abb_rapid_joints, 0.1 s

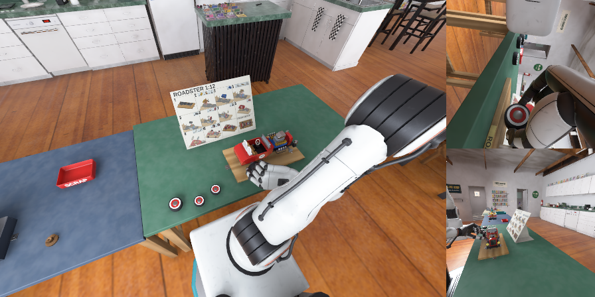R joints 82 27 140 25 98 97, 328 -176 50, 88 5 -47, 3 98 17, 32, tips 21 30 177, 21 102 178, 9 64 89, -15 61 80, -31 60 73. Torso joints 524. Base. Camera 9 125 733, 56 -24 -79, -39 -92 0
MoveAbsJ [81.6,27.3,139.7,24.8,98.1,96.7], vmax, fine, tool0;
g_MoveTo 32.0;
Set_thumb [20.6,29.9,176.6];
Set_index [20.9,102.3,177.9];
Set_middle [9.1,64.0,89.3];
Set_ring [-14.6,61.0,79.7];
Set_little [-31.2,59.6,72.6];
Set_torso [523.8];
Set_base [0.0,0.0,0.0];

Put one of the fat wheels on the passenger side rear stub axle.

MoveAbsJ [80.9,28.0,139.4,25.6,98.5,96.0], vmax, fine, tool0;
g_MoveTo 16.5;
Set_thumb [21.6,50.9,172.6];
Set_index [23.5,81.7,173.2];
Set_ring [-14.9,61.5,79.3];
Set_little [-30.6,59.5,72.5];
